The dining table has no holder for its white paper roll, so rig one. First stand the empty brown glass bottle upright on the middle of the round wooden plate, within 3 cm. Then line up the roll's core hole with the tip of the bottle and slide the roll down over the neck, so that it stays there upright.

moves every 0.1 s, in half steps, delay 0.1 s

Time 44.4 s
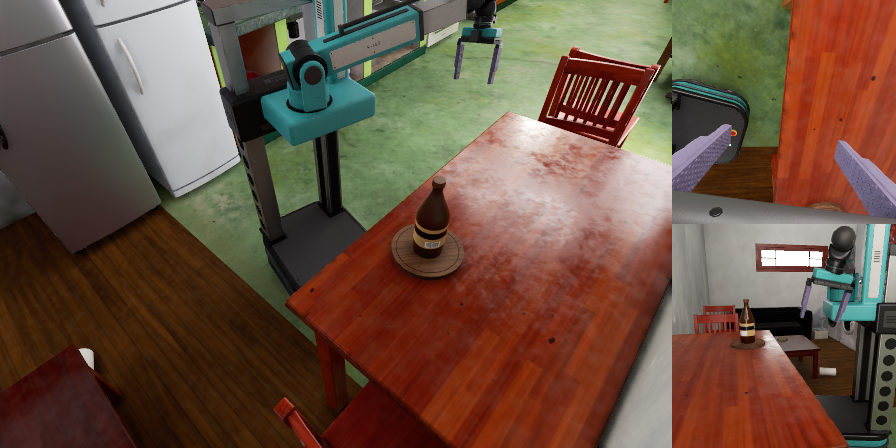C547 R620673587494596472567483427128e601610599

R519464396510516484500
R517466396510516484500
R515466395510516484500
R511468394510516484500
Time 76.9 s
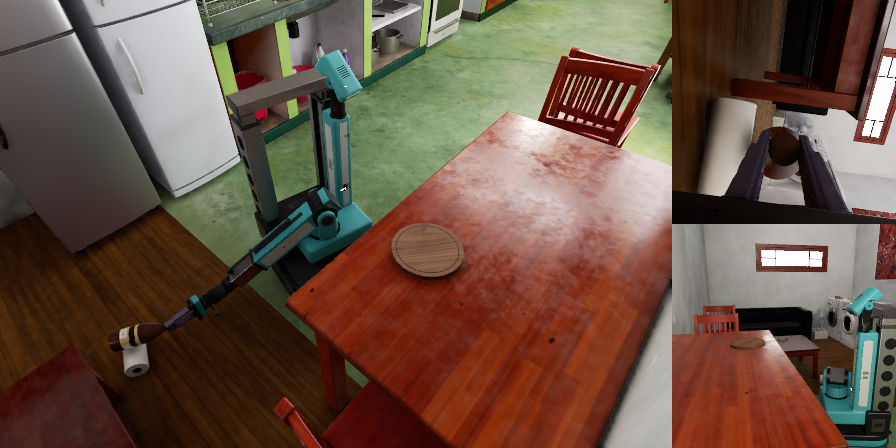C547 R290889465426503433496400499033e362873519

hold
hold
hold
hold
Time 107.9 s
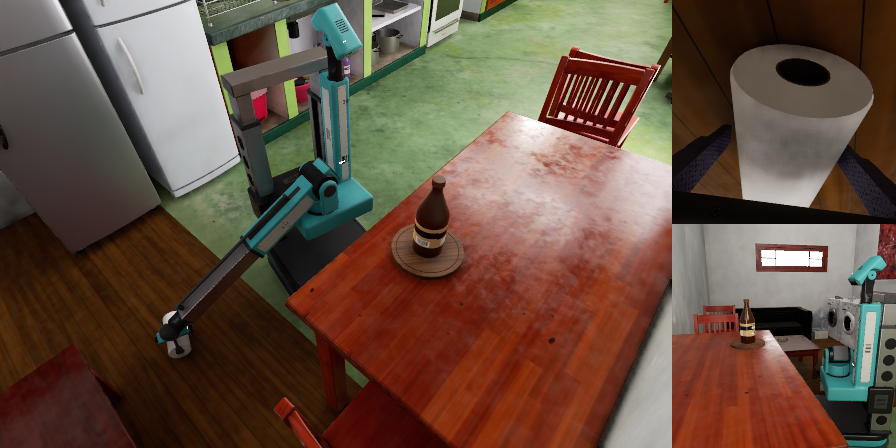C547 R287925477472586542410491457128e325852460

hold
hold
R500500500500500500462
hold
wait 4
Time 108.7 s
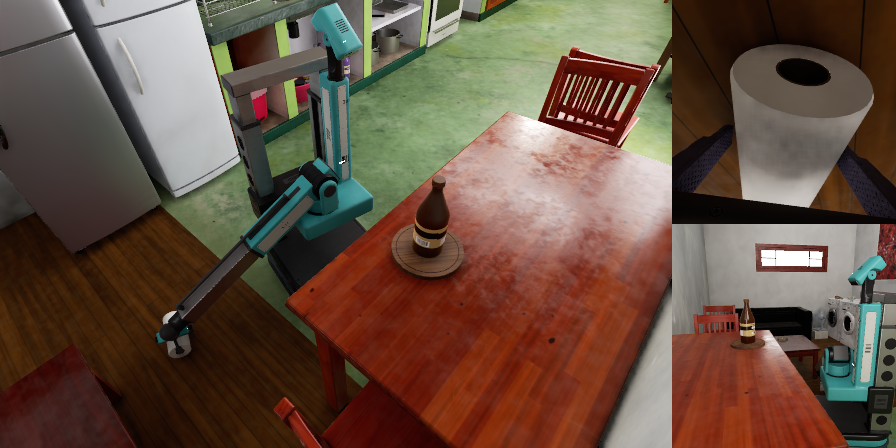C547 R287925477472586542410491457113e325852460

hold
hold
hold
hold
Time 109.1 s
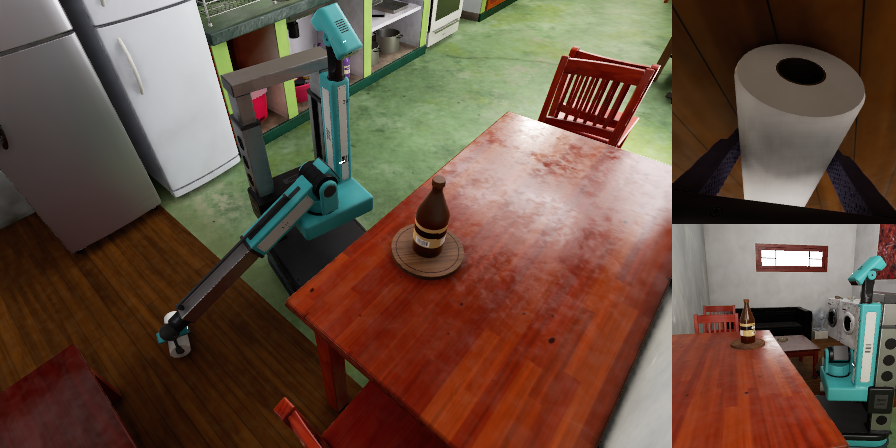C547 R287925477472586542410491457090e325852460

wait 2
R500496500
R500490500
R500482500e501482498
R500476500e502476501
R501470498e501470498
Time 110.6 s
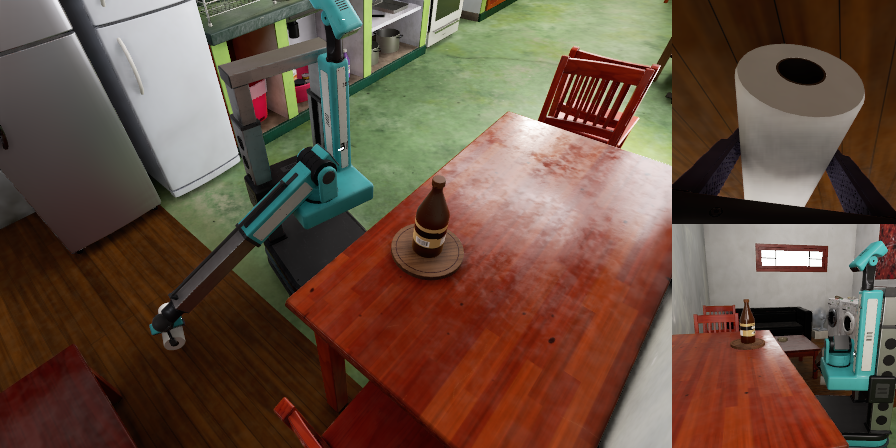C547 R287904476472586542410491457090e325832460

R500460500e500460500
R500456500e500456500
R500454500e502454501
R500454500e500454500
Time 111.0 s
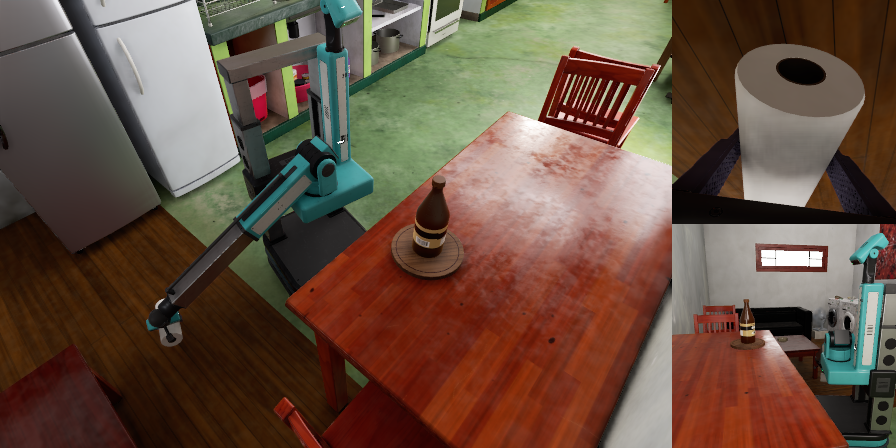C547 R287895476472586542410491457090e325823460

R500454500e500454500
R500452500e499452502
R500452500e502452501
R500452500e502452501
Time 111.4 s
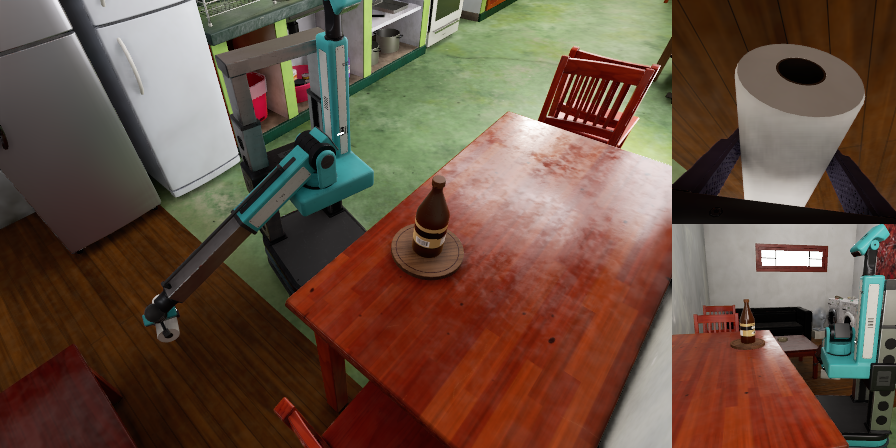C547 R287885477472586542410491457090e325813460

R500452500e502452501
R500450500e502452501
R500454500e500454500
R500454500e500454500
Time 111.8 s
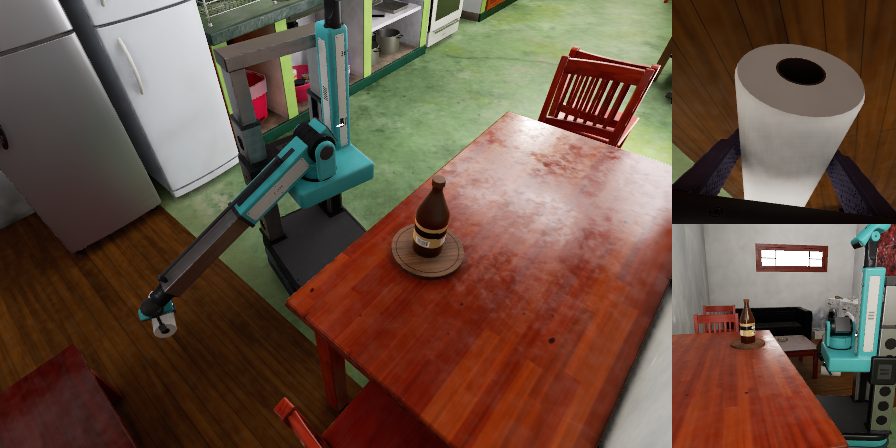C547 R287875477472586542410491457090e325803460

R500454500e500454500
R500452500e502452501
R501452498e502452501
R501452498e502452501
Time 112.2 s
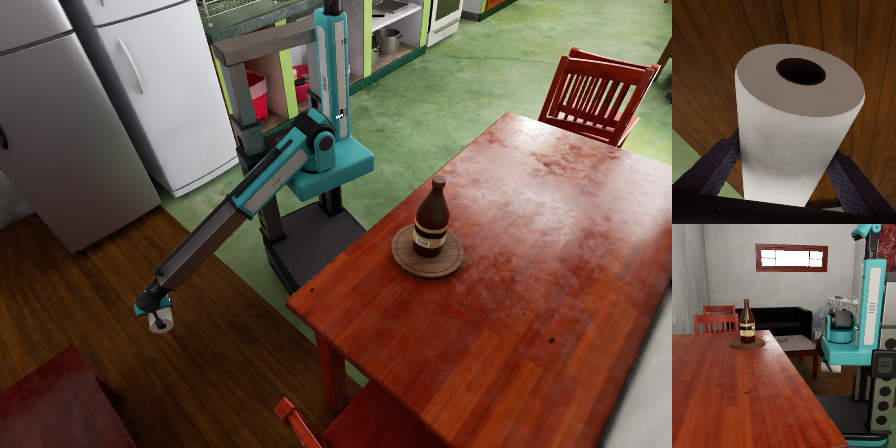C547 R287865477472586542410491457090e325793460

R500452500e502454501
R500454500e502454501
R500452500e502452501
R500452500e502454501
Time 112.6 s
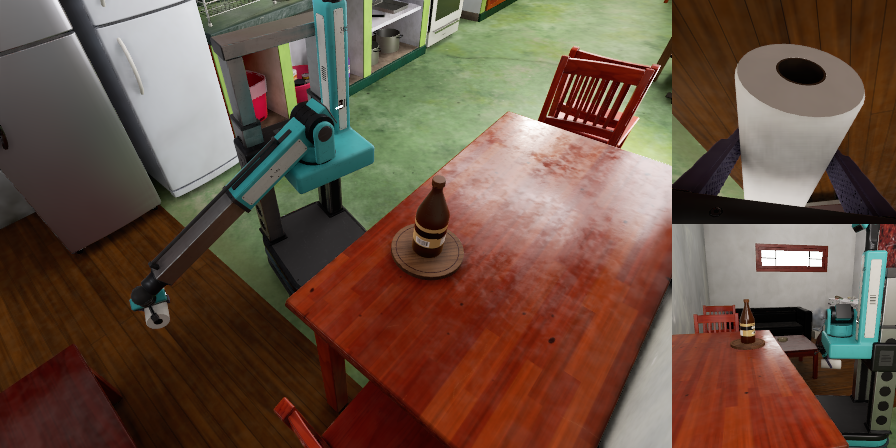C547 R287855476472586542410491457090e325783460

R500452500e502454501
R500454500e502454501
R500454500e500454500
R500454500e502454501
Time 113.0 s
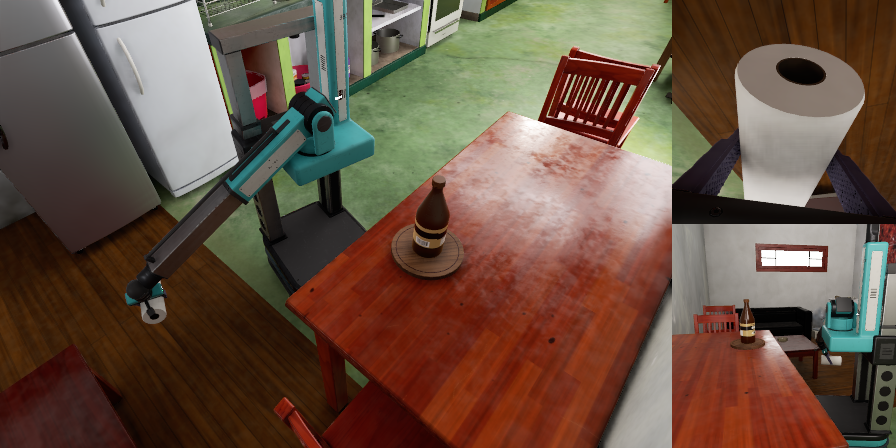C547 R287845476472586542410491457090e325773460

R500452500e502452501
R500452500e502452501
R500452500e502454501
R500456500e502456501
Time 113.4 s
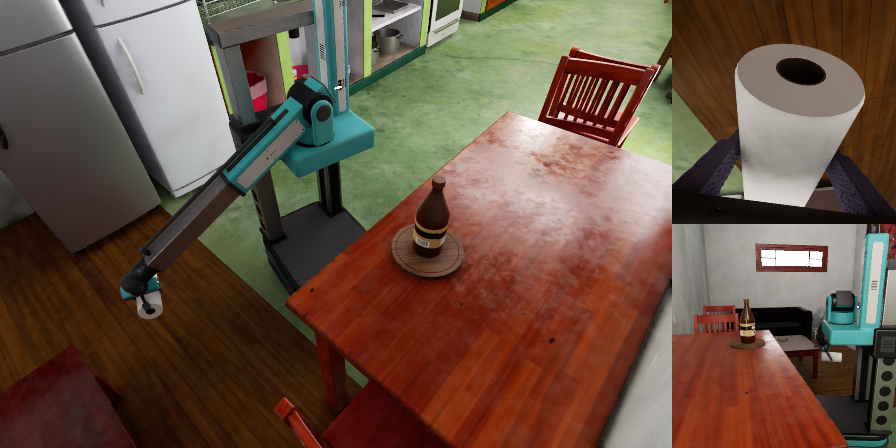C547 R287837476472586542410491457090e325763460

R500462500e500462500
R500470500e500470500
R500476500
R500482500e501482498
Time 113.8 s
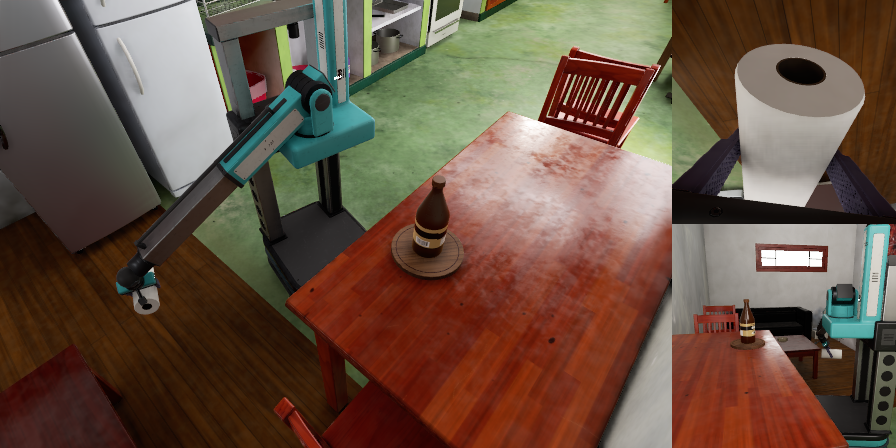C547 R287827477472586542410491457090e325755460

R501488498
R501492498
hold
hold
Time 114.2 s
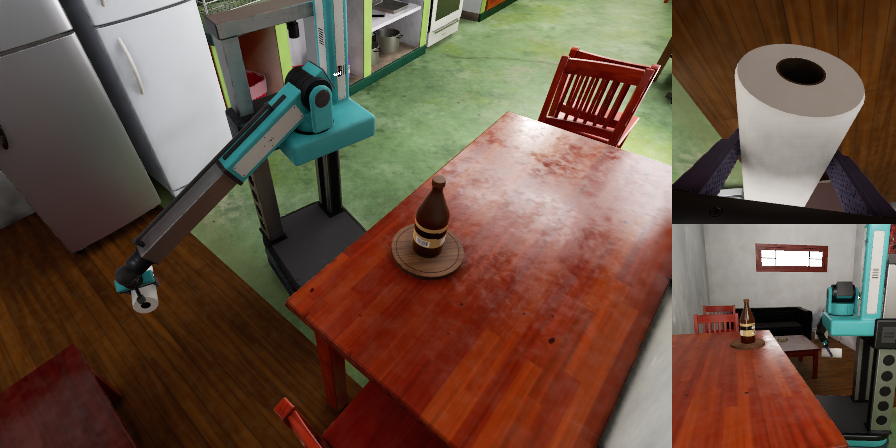C547 R287825476472586542410491457090e325753459

hold
R508490496
R517480493498498499500
R533462484497498497500
R546444476497498497500
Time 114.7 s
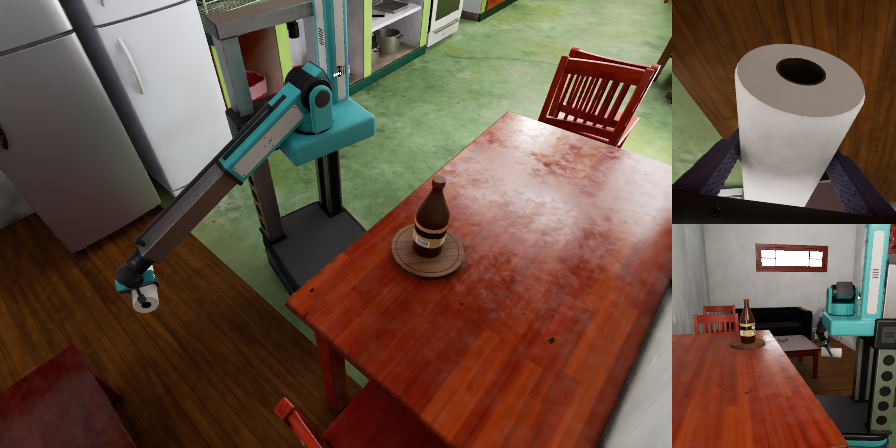C547 R289823476472587541410491457090e326751459

R560430468495498496500
R569424465494498494500
R574420464493498491500
R574418462491496490500
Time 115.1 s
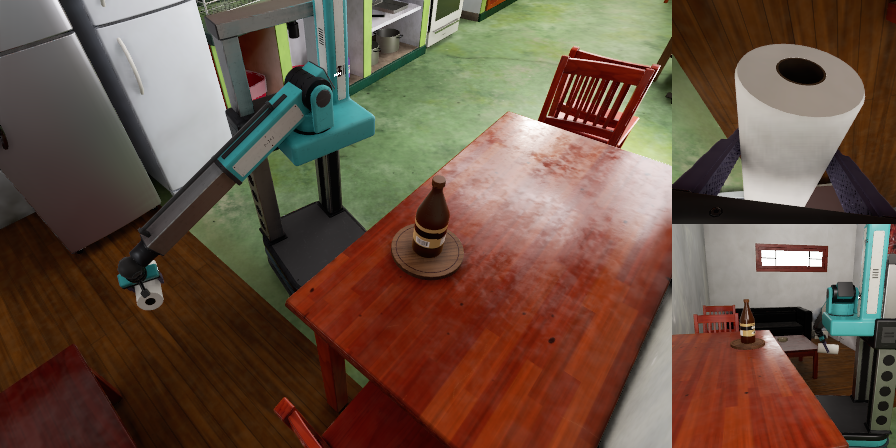C547 R299812470473589538411492456090e337737457

R573418462491496490500
R573420462491496490500
R573420460489496490500
R575418460489496488500
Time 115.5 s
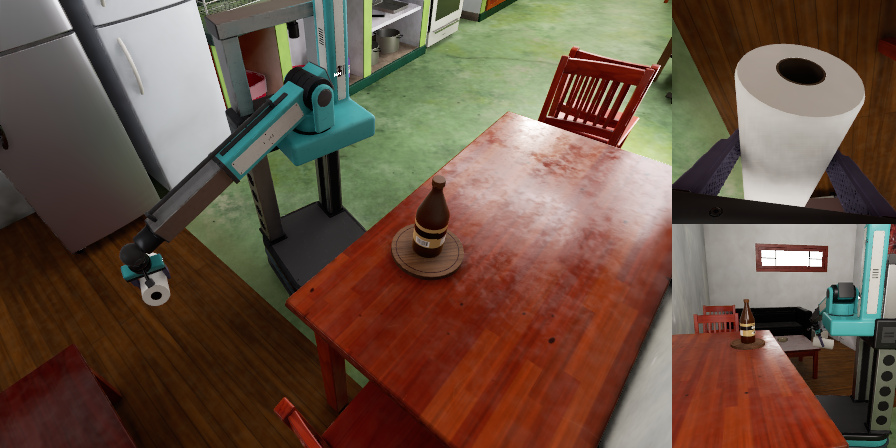C547 R317792461479593530412495453090e349718455

R574418462487494487500
R573420462487494487500
R575420460487494487500
R575420460487496487500
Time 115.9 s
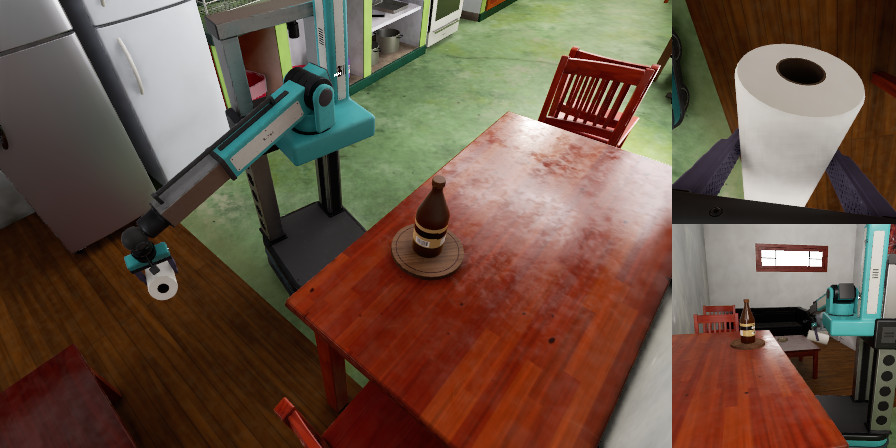C547 R333775453486597521413498450090e360700455

R575418460486496487500
R575418460486494487500
R575418460486494485500
R575420460484494484500
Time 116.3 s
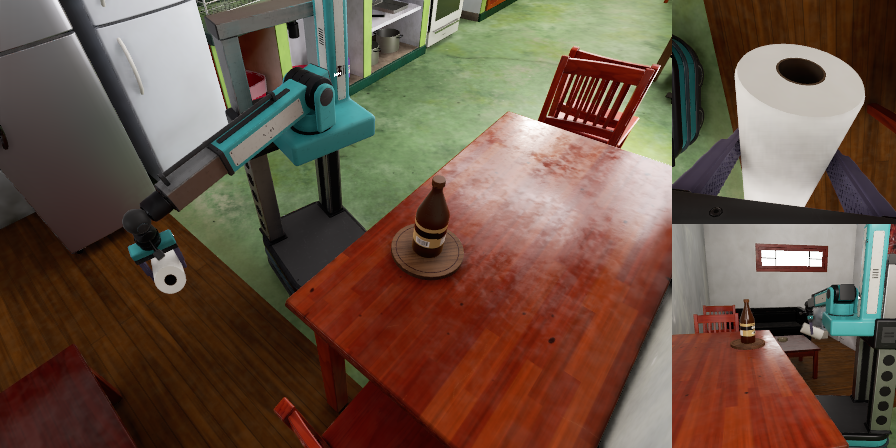C547 R349758444495599510415501447090e370684455

R575420460484494484500
R575418460484494484500
R575416460484492484500
R575418460484492484500
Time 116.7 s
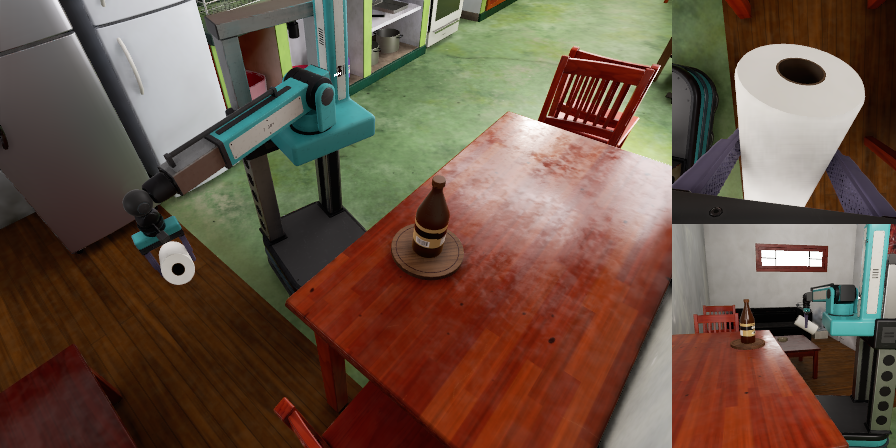C547 R365740436506600499418504443090e377668455

R575418460484494484500
R578418459484494484500
R581422460482494483500
R585426462482494483500
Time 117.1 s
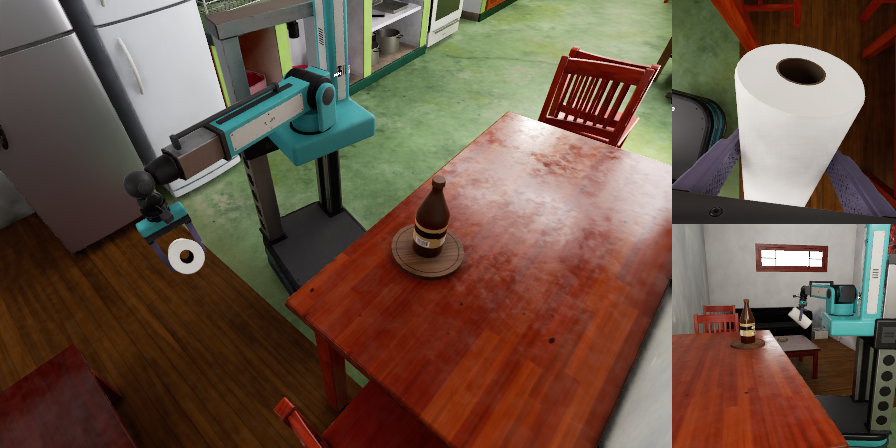C547 R379725429516598489422506438090e385655455

R591432462484492484500
R596438461484492486500
R600444462482494483500
R603450466482494483500
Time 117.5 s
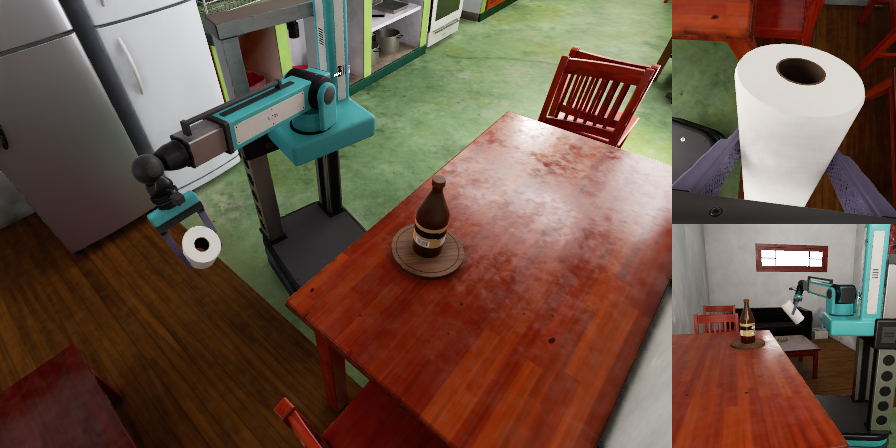C547 R401708419529593478426507433090e395645455

R605458464484494484500
R609466466484494484500
R612474469484492484500
R614480471484492484500
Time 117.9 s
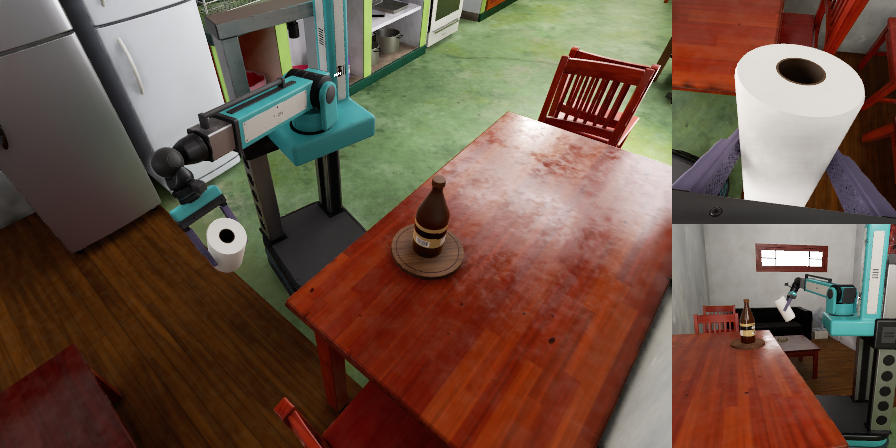C547 R424699412541586468430507429090e408642455

R614488471484494486500
R613492473486494487500
R615492474486494487500
R615492474486494485500
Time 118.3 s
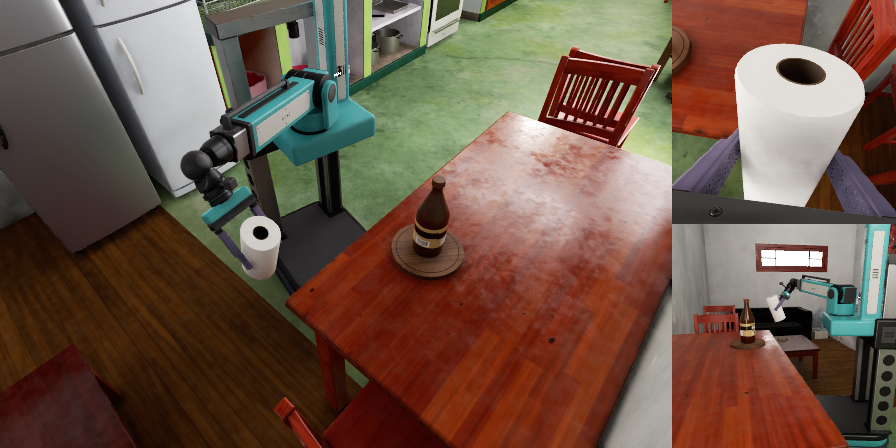C547 R448696406551577462435505425090e423644455

R615494474486494487500
R613494473487496487500
R612494475487496487500
R612494475487496487500
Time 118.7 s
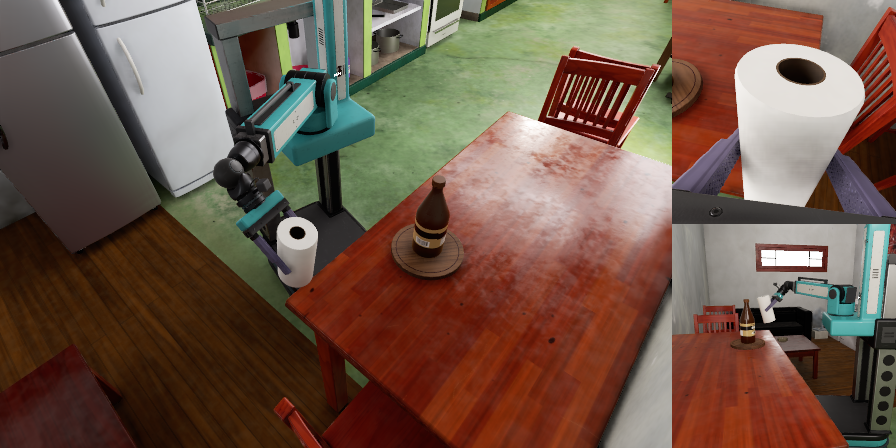C547 R473694400559568457438504422090e439649454

R613494473489494490500
R615496474489494490500
R613500473491496490500
R610506475490498492500
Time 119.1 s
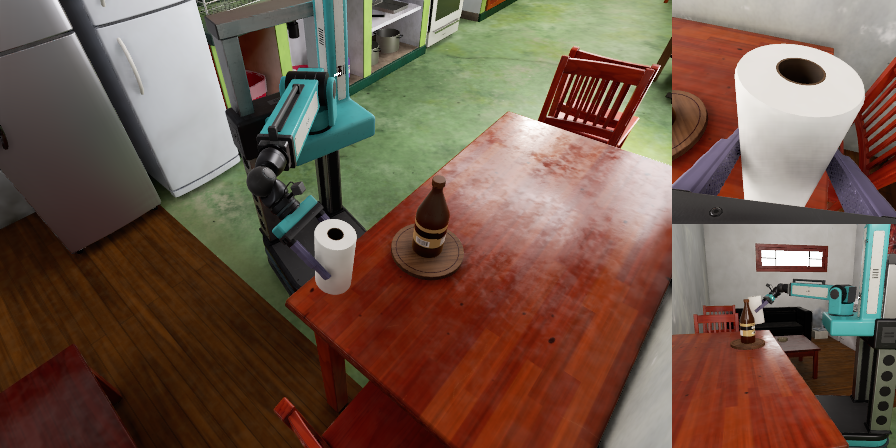C547 R498693395566559454442502419090e455653452

R610512475490498492500
R610520476492496493500
R606530475494496494500
R601540476
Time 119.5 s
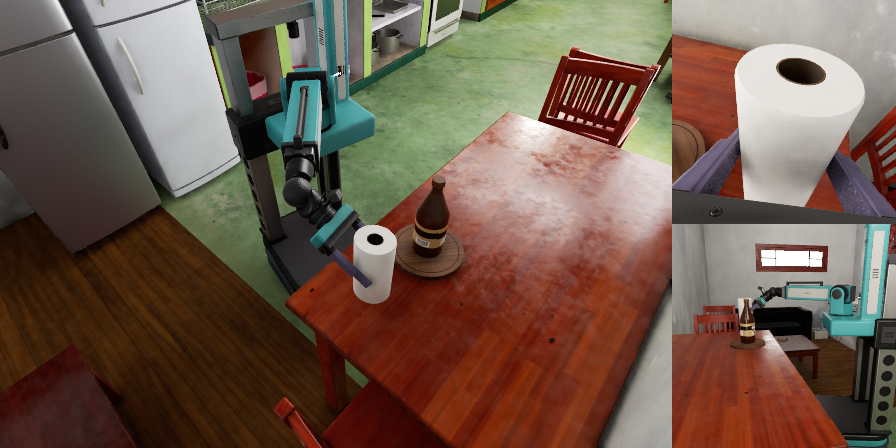C547 R522696390570552452443500418090e472659449

R586544479499500497500
R569544484498500499500
R544536488
R526524492
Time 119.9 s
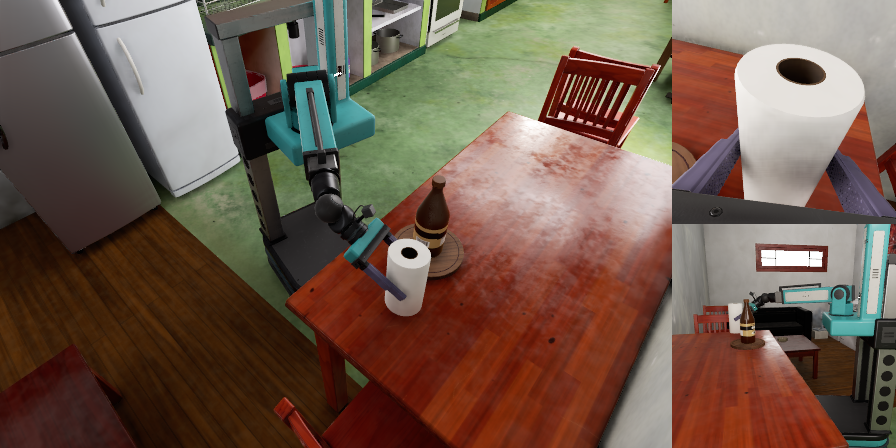C547 R539703386572550452444501417090e487667444

R510512497
hold
hold
R500508500
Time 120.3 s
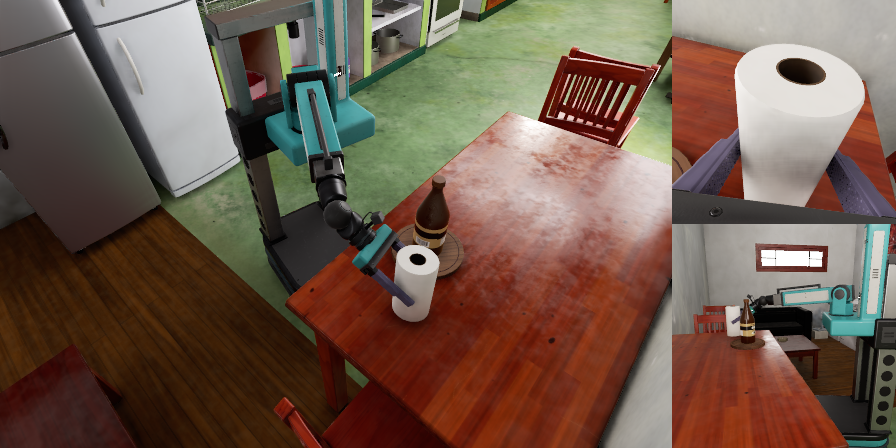C547 R544708385572550451444500417090e490670443

R500518500
R500520500
R500518500
R500516500
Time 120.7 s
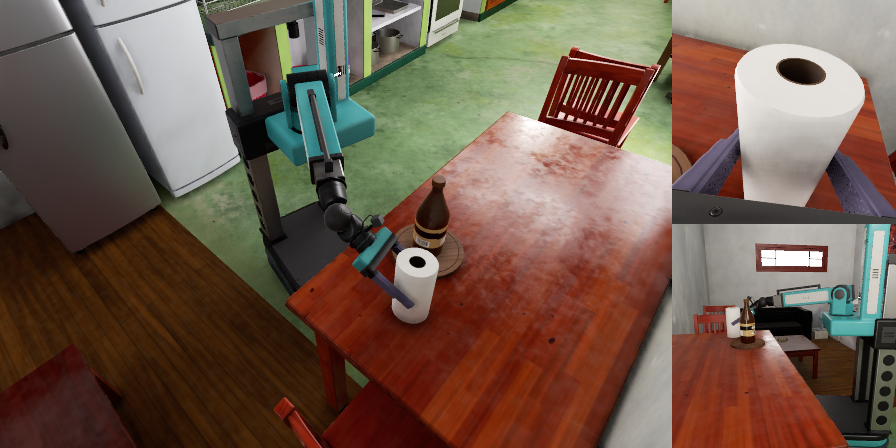C547 R544711385572550452444500417090e490673443

R500512500
R500506500
hold
hold
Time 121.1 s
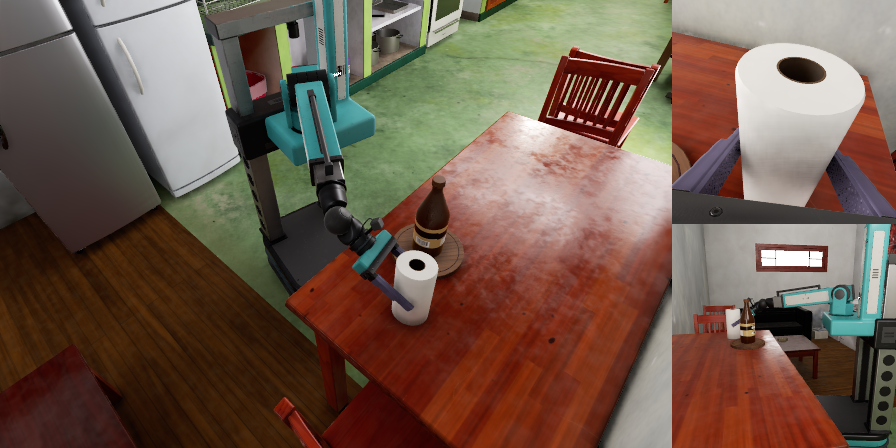C547 R544713385572550451444500417091e490675443

R500504500500500500537
hold
hold
hold
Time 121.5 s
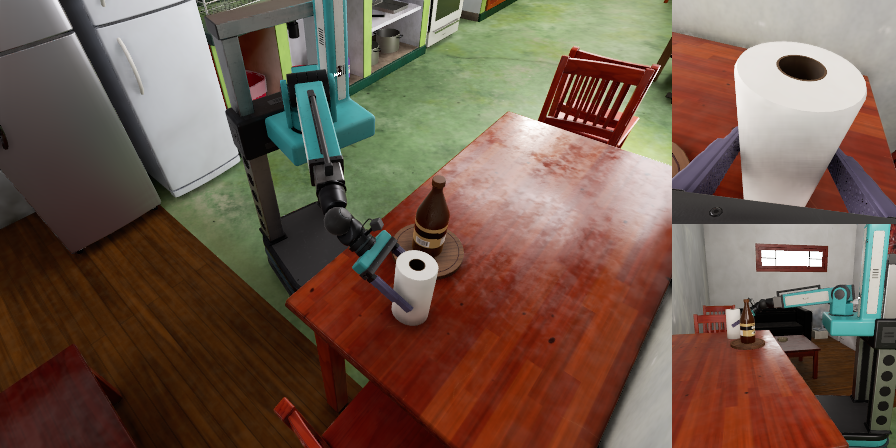C547 R544714385572550451444500417108e490675443

hold
hold
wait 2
R500494500504500506500
R500490500509500511500
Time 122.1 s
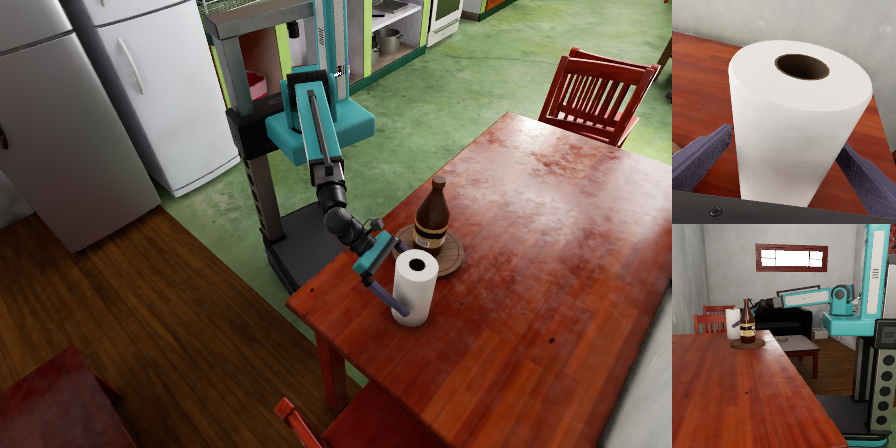C547 R544714385572550452444500417128e490675443

R500486500513500517500
R500486500516502522500
R498486499518502527500
R496488501518502527500
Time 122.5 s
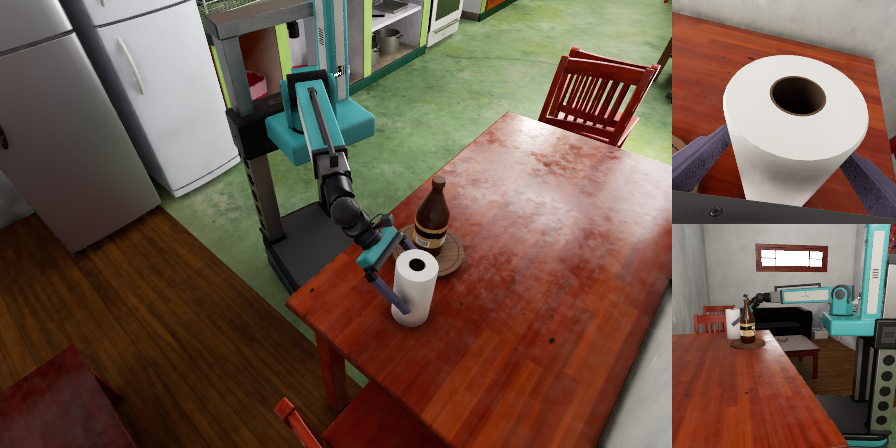C547 R544711385563564457443500418128e494666440

R496488501518502527500
R495486502521502526500
R497484503521502526500
R496484501519502525500
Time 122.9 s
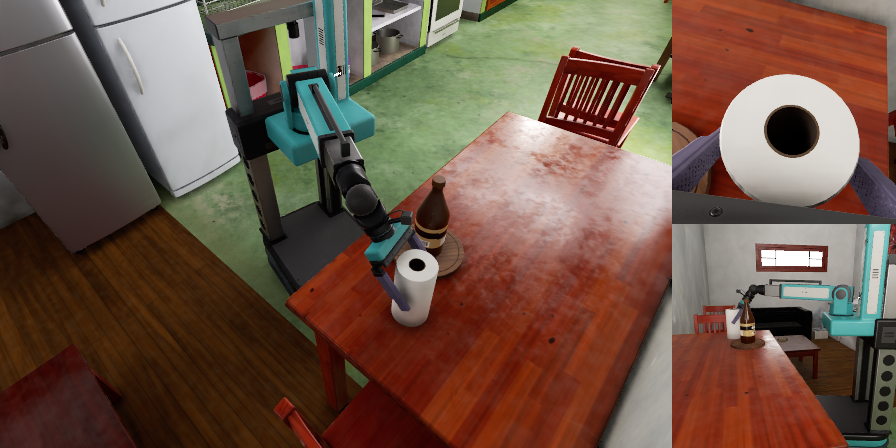C547 R543708385548581467442501418128e502653434

R498484499514502522500
R500486500510500514500
R499492502504500506500
R500498500501500503500
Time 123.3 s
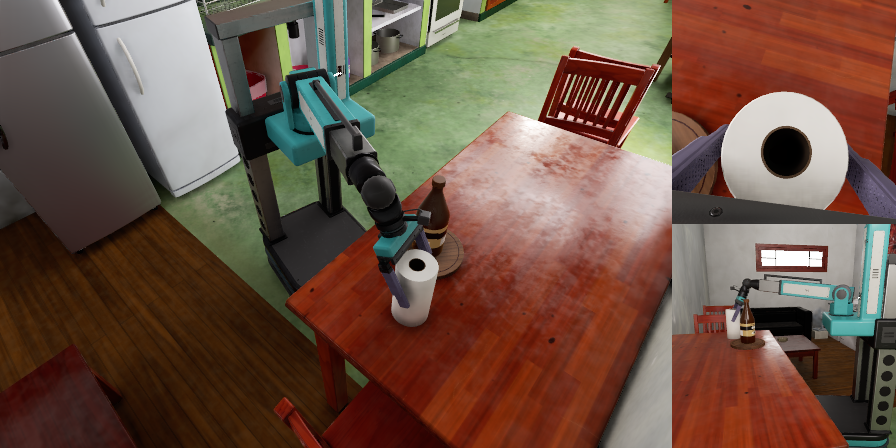C547 R543705385536590474441500419128e510645427

hold
hold
R500500500500500500467
hold
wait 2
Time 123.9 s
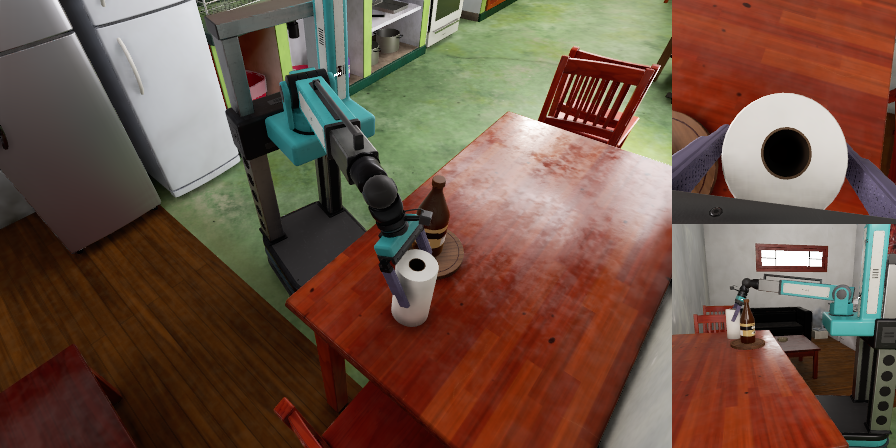C547 R543705385535590474441500419128e511644427

hold
hold
hold
R500500500
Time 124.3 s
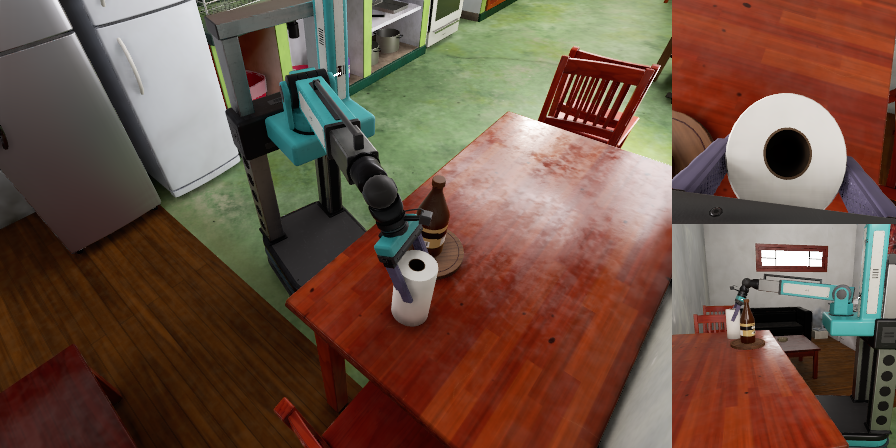C547 R543705385535590474441500419096e511644427

R500500500500500500497
hold
R500500500500500500490
R500500500500500500490
hold
R500500500500500500505
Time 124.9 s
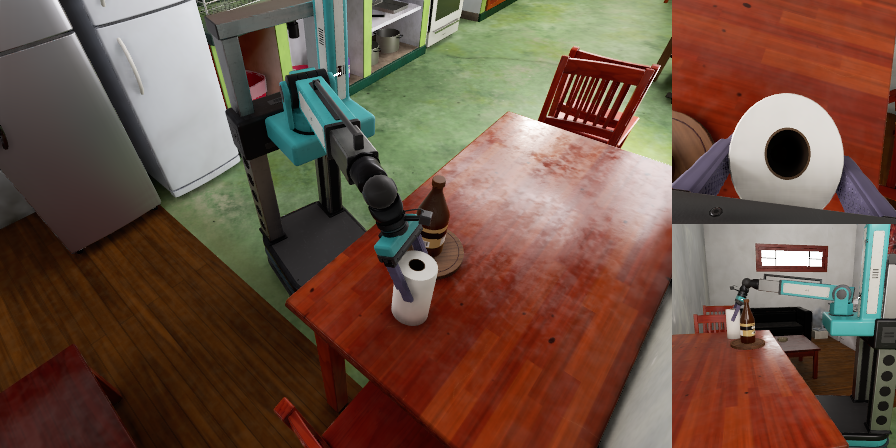C547 R543705385535590474441500419091e511644427

hold
hold
hold
hold
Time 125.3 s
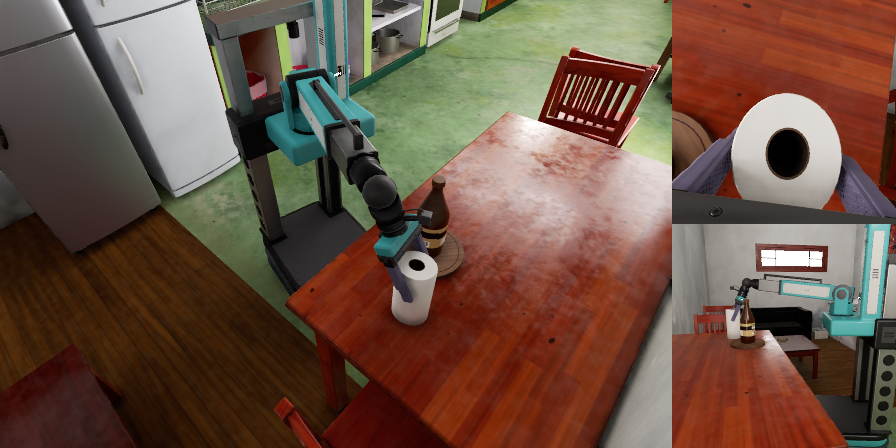C547 R543705385535590474441500419094e511644427

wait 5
R500494500
R500488500
R500478500
R500468500
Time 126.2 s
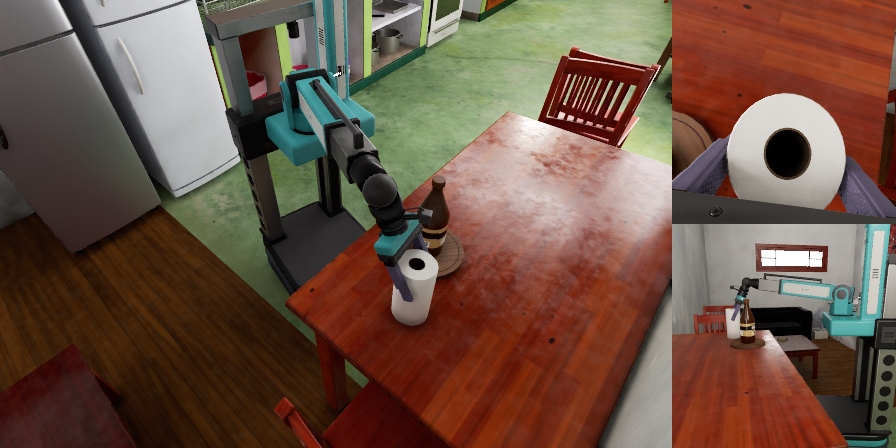C547 R543703385535590474441500419094e511643427

R500464500
R500466500
R500474500
R501482498
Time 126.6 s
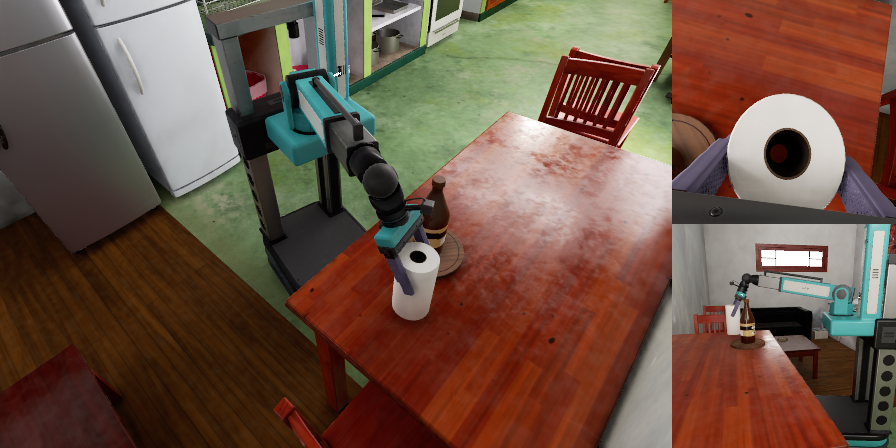C547 R543696385535590474441500419094e511637427

R500492500
hold
hold
hold
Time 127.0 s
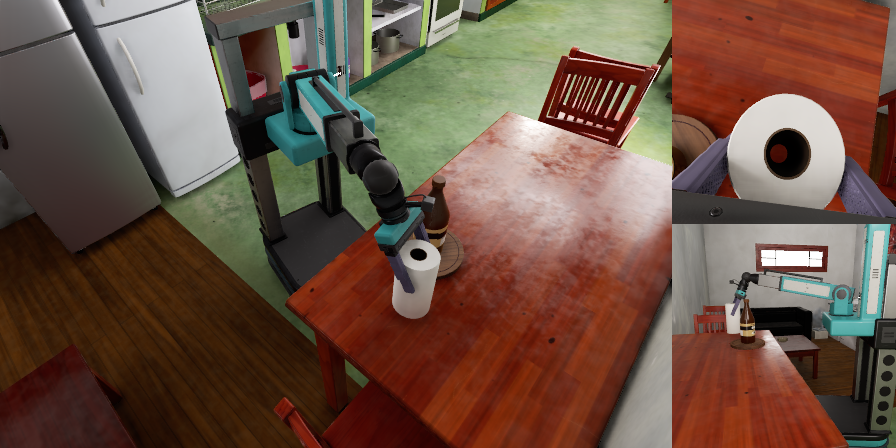C547 R543695385535590474441500419094e511636427

R501488503
R503474510
R508452520
R512430527
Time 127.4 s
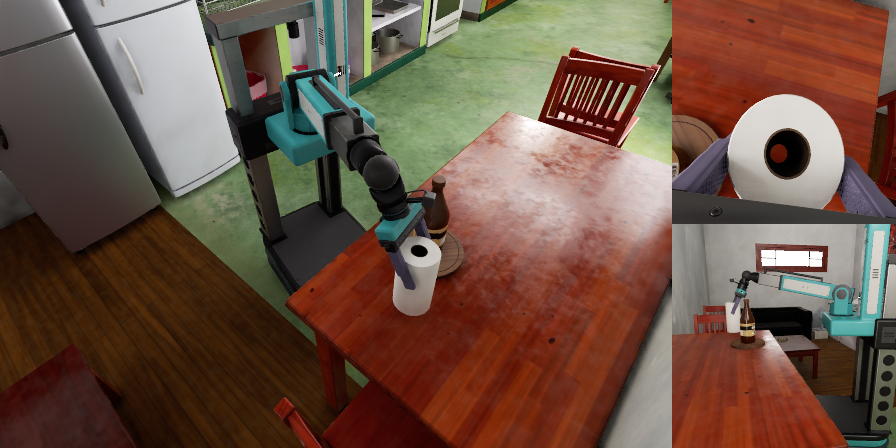C547 R543691387535590474441500419094e511634428

R514412534
R514402539500502500500
R515396541
R516396539
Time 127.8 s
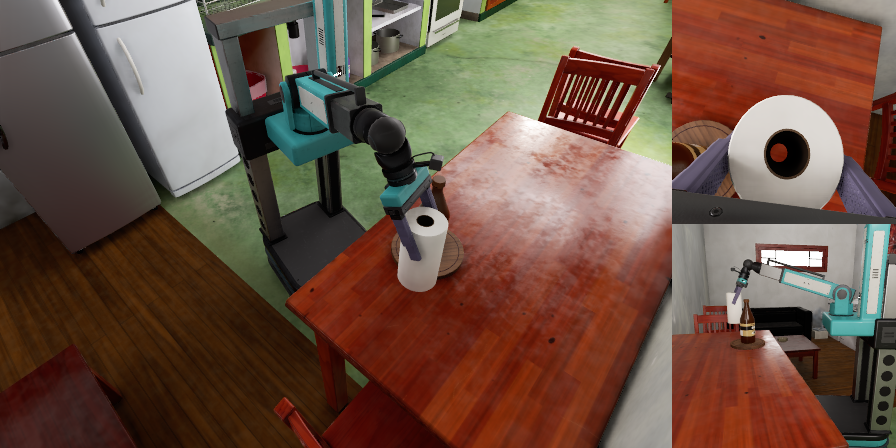C547 R546672394535590474440500420094e513619434

R514398539500502500500
R516398539
R519400544
R519402549501502498500
